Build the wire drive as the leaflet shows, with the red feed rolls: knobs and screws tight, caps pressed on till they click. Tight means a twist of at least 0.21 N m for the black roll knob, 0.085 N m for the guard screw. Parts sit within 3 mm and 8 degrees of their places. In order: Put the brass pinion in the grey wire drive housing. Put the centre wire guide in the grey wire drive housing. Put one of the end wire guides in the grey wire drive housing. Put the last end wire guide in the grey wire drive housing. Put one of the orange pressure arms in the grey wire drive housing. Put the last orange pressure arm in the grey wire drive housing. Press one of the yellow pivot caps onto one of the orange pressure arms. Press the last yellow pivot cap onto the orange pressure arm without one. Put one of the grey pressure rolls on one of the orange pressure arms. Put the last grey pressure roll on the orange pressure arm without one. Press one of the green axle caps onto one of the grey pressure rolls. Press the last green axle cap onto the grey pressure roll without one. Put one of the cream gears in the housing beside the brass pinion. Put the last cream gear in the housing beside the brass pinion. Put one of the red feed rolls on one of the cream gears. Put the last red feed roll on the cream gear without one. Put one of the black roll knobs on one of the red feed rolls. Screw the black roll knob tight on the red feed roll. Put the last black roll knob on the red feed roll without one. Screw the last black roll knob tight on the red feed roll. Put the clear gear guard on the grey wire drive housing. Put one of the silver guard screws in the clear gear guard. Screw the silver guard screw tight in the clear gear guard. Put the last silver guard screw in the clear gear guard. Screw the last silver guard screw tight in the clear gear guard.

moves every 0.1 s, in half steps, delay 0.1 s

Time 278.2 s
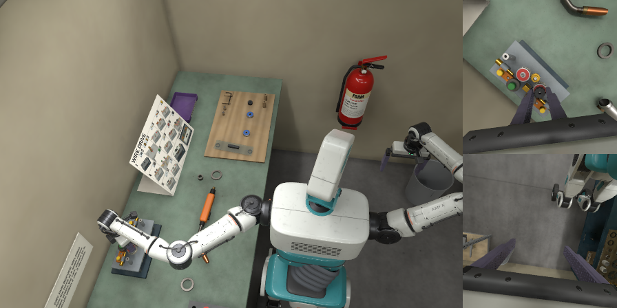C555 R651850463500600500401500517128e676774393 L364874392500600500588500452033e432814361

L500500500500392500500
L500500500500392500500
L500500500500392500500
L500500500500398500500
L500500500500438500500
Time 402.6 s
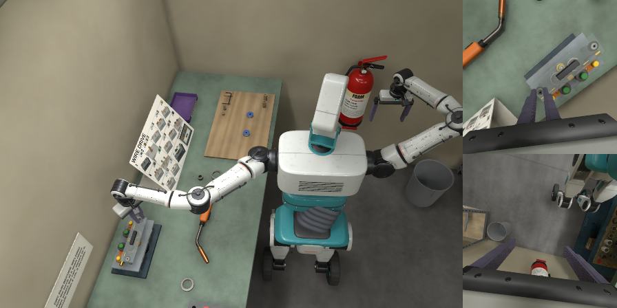C555 R654850535500600500400500507128e685774467 L371870422500600500451500413018e446809412

L500500500500390500500
L500500500500390500500
L500500500502390499500
L500500500502390499500e501490502
L500500500500390500500
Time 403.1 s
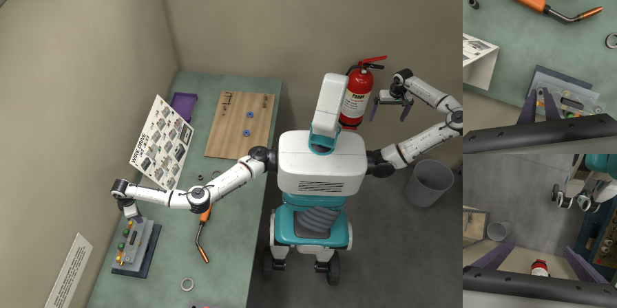C555 R654850535500600500400500507128e685774467 L371870422500600500552500415018e446808412

L500500500500392500500
L500500500502392499500
L500500500500390500500
L500500500500390500500
L502500499500390500500e501486502
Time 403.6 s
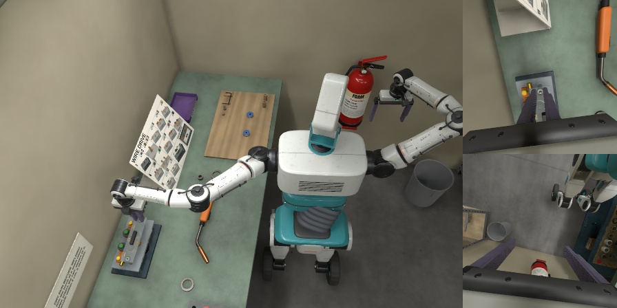C555 R654850535500600500400500507128e685774467 L371870422500600500599500514018e446807412

L502500499500390500500
L500498500500390500500
L500500500500416500500
L498500501500462500500
hold
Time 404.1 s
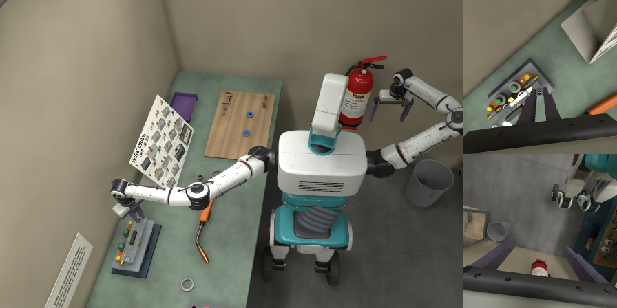C555 R654850535500600500400500507128e685774467 L372870422500600500559500581018e446804413

L500500500
hold
hold
L500500500500500500482
hold
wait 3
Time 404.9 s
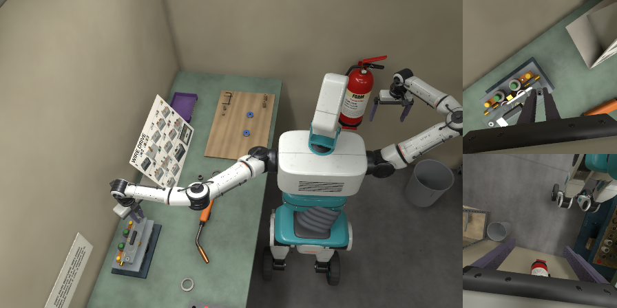C555 R654850535500600500400500507128e685774467 L371870421500600500558500581009e446804413

hold
L501500502500508500500
L501500502500546500500
L501500502502588499500
L501500502502606499500
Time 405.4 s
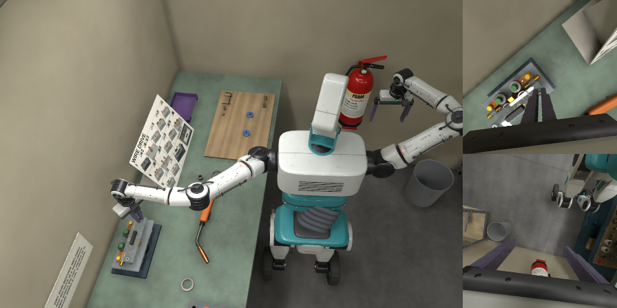C555 R654850535500600500400500507128e685774467 L371870421500600500577500564009e446805413

L501500502500610500500
L500500500500610500500
L500500500500610500500
L500500500500610500500
L498500501500608500500e500502500
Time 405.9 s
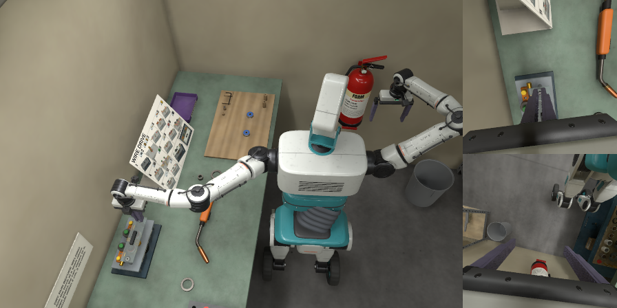C555 R654850535500600500400500507128e685774467 L372870422500600500593500465009e446808412

L498500501500608500500
L498500501500610500500
L496500501500610500500
L496500501501610502500
L496500501501610502500
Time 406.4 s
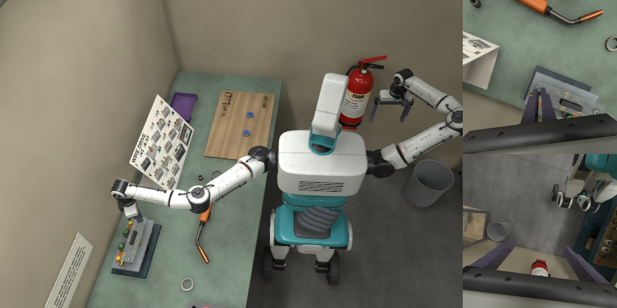C555 R654850535500600500400500507128e685774467 L372870421501600500515500401009e446809412

L497500503501610502500
L497500503500610500500e499498503
L497500503502610499500
L497500503503610501500
L498500505501610502500
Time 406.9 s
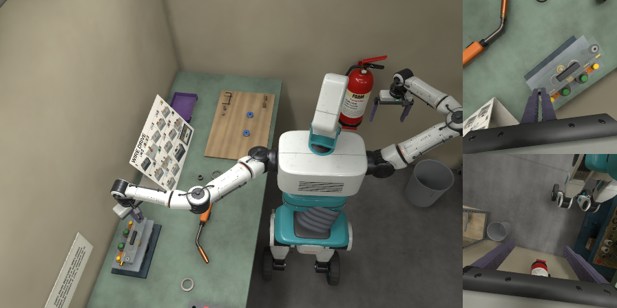C555 R654850535500600500400500507128e685774467 L372870421501600500421501438009e446810412

L498500505501610502500
L498500505503610501500
L500500504502610499500
L500500504500610500500e500498500
L500500504500610500500
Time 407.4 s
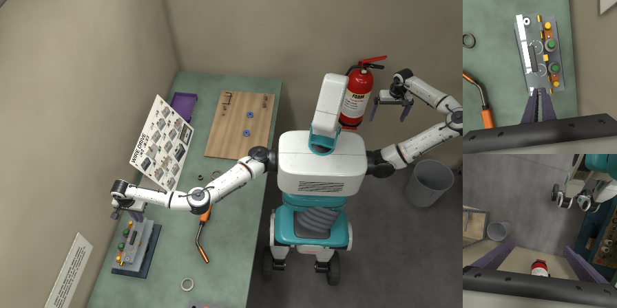C555 R654850535500600500400500507128e685774467 L371870421500600500408500539009e446811412

L500500504502610499500
L501500504502610499500
L501500504502602499500
L501500504502562499500
L501500504500520500500
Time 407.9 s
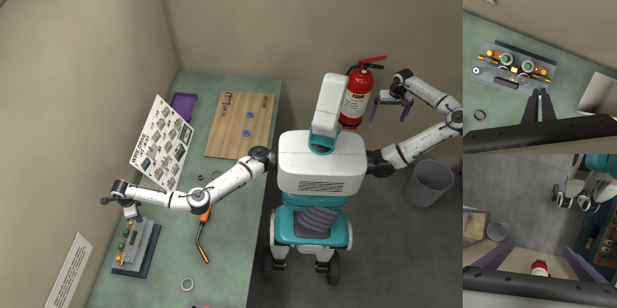C555 R654850535500600500400500507128e685774467 L371870421500600500481500598009e445812412

hold
L501500504502500499500
hold
hold
L501500504500500500515
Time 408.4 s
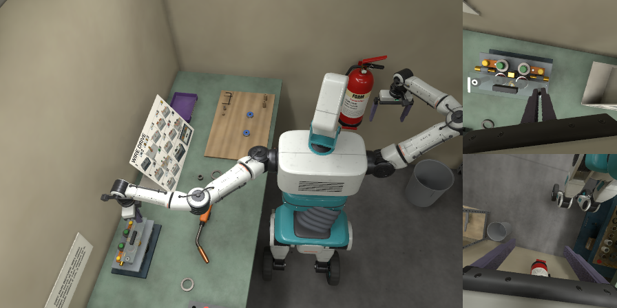C555 R654850535500600500400500507128e685774467 L371870421500600500485500599009e445812412

L501500504500500500510
hold
hold
L501500502502490499500
L500500500502452499500
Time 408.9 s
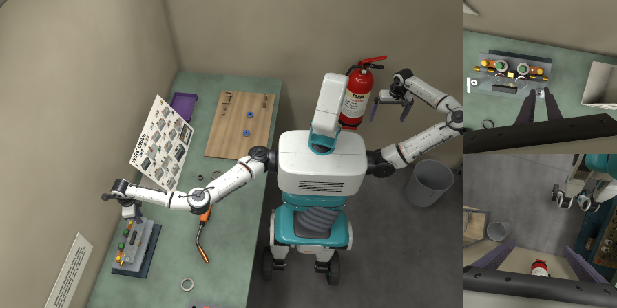C555 R654850535500600500400500507128e685774467 L371870422500600500485500599019e445812412

L500500500500410500500e500494500
L500500500500394500500
L501500497500392500500
L501500497499390498500
L500500500499390498500e498492505
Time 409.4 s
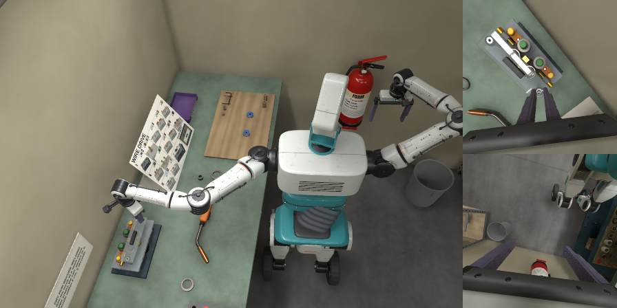C555 R654850535500600500400500507128e685774467 L372870422500600500414500551019e446811412

L500500500500390500500
L500500500500390500500
L500500500500390500500
L500500500500390500500
L500500500500390500500
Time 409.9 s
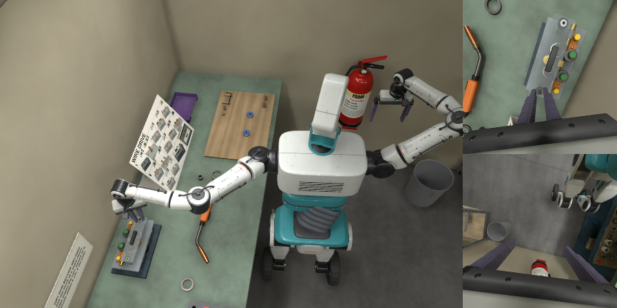C555 R654850535500600500400500507128e685774467 L372870422500600500414500450019e446810412

L500500500500390500500e500494500
L500500500500392500500
L500500500502392499500
L500500500502390499500
L501500502500390500500e499488503
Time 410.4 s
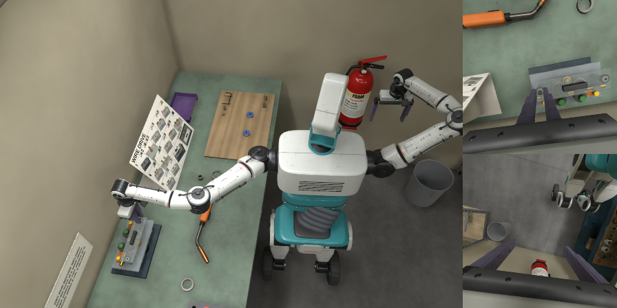C555 R654850535500600500400500507128e685774467 L371870421500600500501500400019e446810412

L500500500500390500500
L500498500500390500500
L500500500500390500500
L500500500502392499500
L500500500502392499500
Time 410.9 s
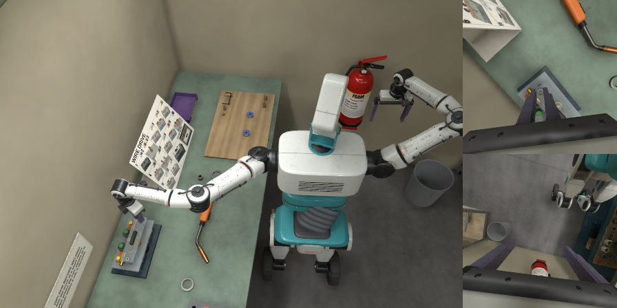C555 R654850535500600500400500507128e685774467 L371870422500600500588500453019e446807412

L500500500500390500500
L500500500500390500500
L502500499500390500500e502490499
L500500500500390500500
L500500500500398500500
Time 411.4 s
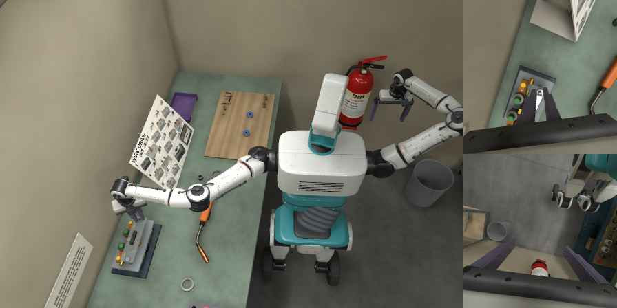C555 R654850535500600500400500507128e685774467 L372870422500600500584500554019e446806412

L500500500500438500500
L500500500500480500500
hold
hold
L500500500500500500482
hold
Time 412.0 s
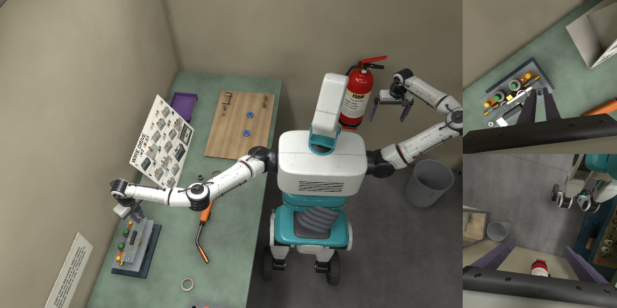C555 R654850535500600500400500507128e685774467 L372870422500600500558500582019e446805412

hold
hold
hold
hold
L501500502500526500500
L501500502500572500500
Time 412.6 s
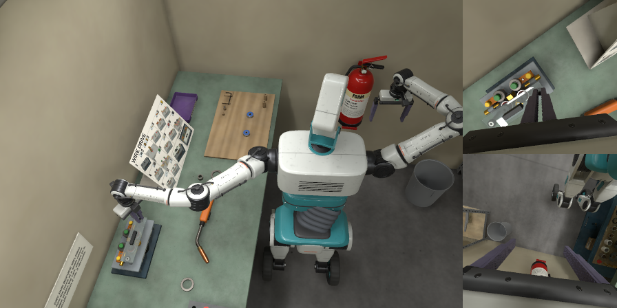C555 R654850535500600500400500507128e685774467 L371870421500600500564500577009e446805412

L501500502500600500500
L501500502500608500500e500500500
L501500502500610500500
L500500500500610500500
L500500500502610499500
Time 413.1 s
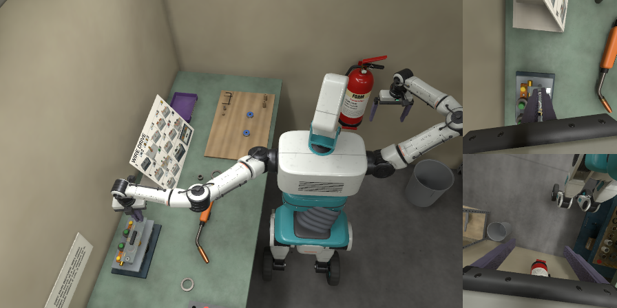C555 R654850535500600500400500507128e685774467 L372870421500600500599500485009e446807412

L498500501500608500500
L498500501500608500500
L498500501500610500500
L498500501500610500500
L498500501501610502500e499502498
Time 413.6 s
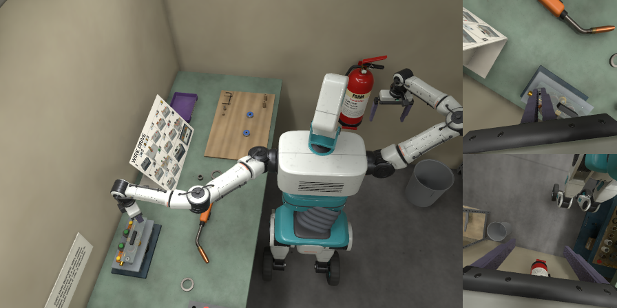C555 R654850535500600500400500507128e685774467 L372870421501600500536500407009e446809412

L497500503501610502500
L497500503501610502500
L497500503500610500500
L497500503500610500500
L497500503501610502500
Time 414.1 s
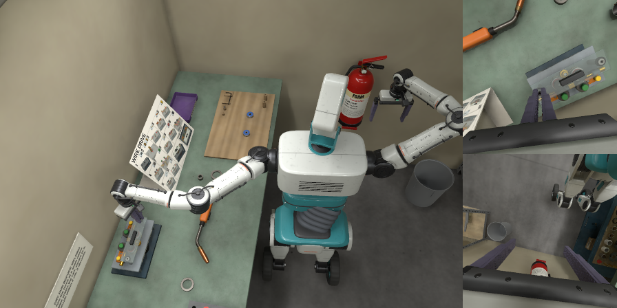C555 R654850535500600500400500507128e685774467 L372870421501600500428500431009e445810412

L498500505501610502500e501500497
L498500505503610501500
L498500505503610501500
L500500504500610500500
L500500504500610500500
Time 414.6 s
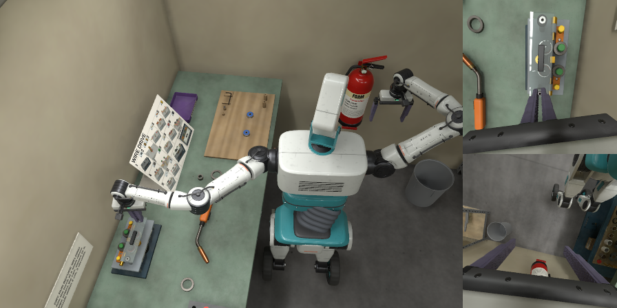C555 R654850535500600500400500507128e685774467 L372870421500600499404500529009e446811412

L500502504502610499500
L500502504502610499500
L500502504502610499500e503496501
L500502504502610499500
L501502504500584500500
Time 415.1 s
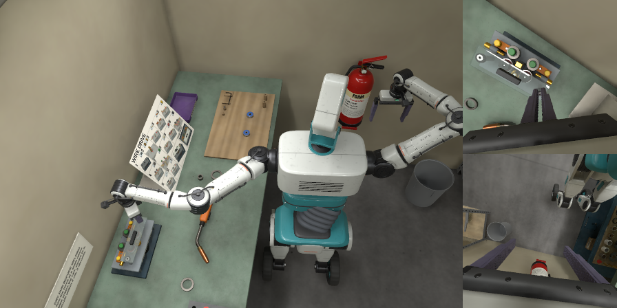C555 R654850535500600500400500507128e685774467 L371870421500600500468500595009e445811412

L501502504500540500500
hold
L501500504502500499500
hold
L501500504502498499514
L501500504502498499510
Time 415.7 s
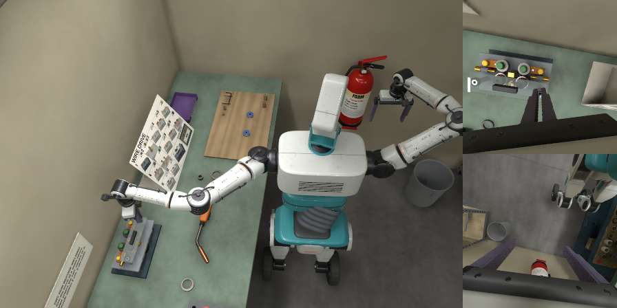C555 R654850535500600500400500507128e685774467 L371870421500600500485500599009e446811412

hold
hold
hold
hold
L499500498500474500500
L500500500500426500500
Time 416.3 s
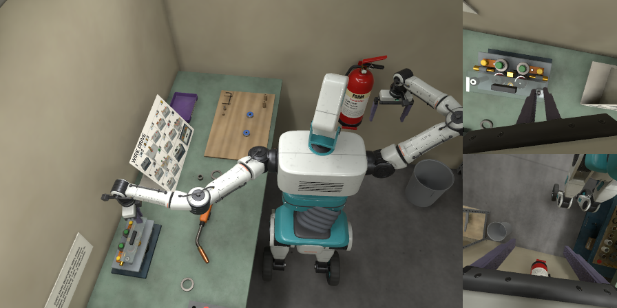C555 R654850535500600500400500507128e685774467 L371870422500600500482499598019e446811412

L500500500500394500500
L500500500500386500500
L500500500499384498500
L500500500499384498500e497494503
L500500500500386500500
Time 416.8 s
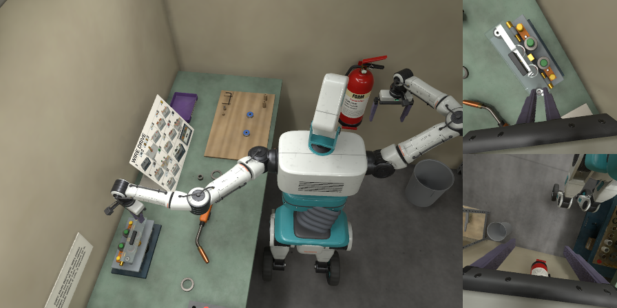C555 R654850535500600500400500507128e685774467 L371870422500600500407500537019e445811412

L501500497500386500500
L500500500500384500500
L500500500500384500500e501490502
L500500500500386500500
L500500500500384500500
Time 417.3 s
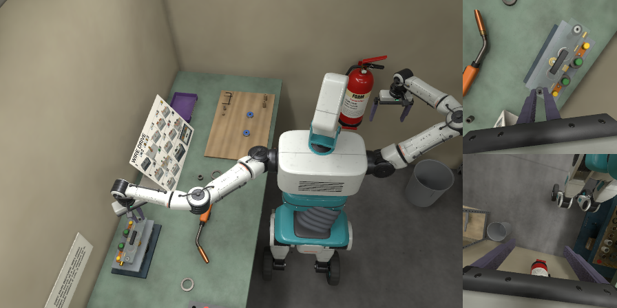C555 R654851535500600500400500507128e685775467 L372870421500600500426500433019e446810412

L500500500500384500500
L500500500502386499500
L500500500502386499500
L500500500500384500500
L500500500500384500500e500490500
